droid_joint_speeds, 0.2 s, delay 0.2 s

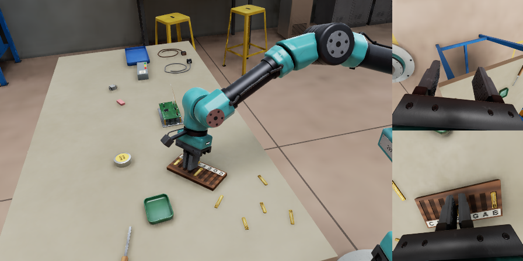R joints -15 68 53 -12 51 -30, 841 -37 49, 19 22 -96, 76 -65 0, 8. L joints 14 15 130 -69 23 131, 518 428 154, 32 14 -94, 95 -11 30, 59. Camera 806 685 668, 1 -82 -57, -100 2 -5

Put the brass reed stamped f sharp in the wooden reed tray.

[0.01, 0.02, -0.03, 0.04, 0.00, -0.05, 1.00, 0.00, 0.00, 0.00, 0.00, 0.00, 0.00, 0.37]
